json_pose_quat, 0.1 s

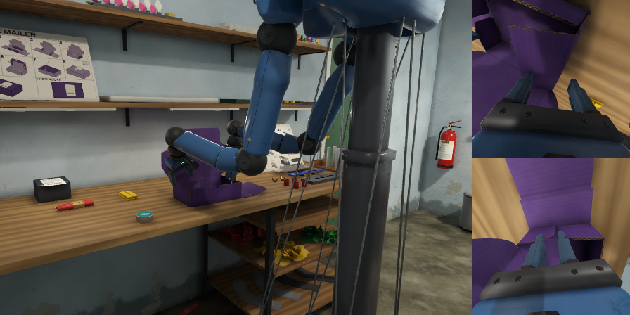R 512 -33 78, 12 -1 -99, -98 14 -12, 28. L 551 209 106, 43 -40 -81, 15 91 -38, 70. Base. Camera -533 974 424, 70 -69 -17, -70 -71 2
{"right": {"position": [0.512, -0.033, 0.078], "rotation": [0.042, -0.652, 0.755, -0.046], "gripper": 0.028}, "left": {"position": [0.551, 0.209, 0.106], "rotation": [0.233, 0.029, 0.950, -0.206], "gripper": 0.070}, "base": [0.000, 0.000, 0.000]}

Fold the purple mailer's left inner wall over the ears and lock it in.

{"right": {"position": [0.512, -0.033, 0.075], "rotation": [0.040, -0.652, 0.755, -0.045]}, "left": {"position": [0.550, 0.200, 0.084], "rotation": [0.246, 0.028, 0.947, -0.202], "gripper": 0.056}}
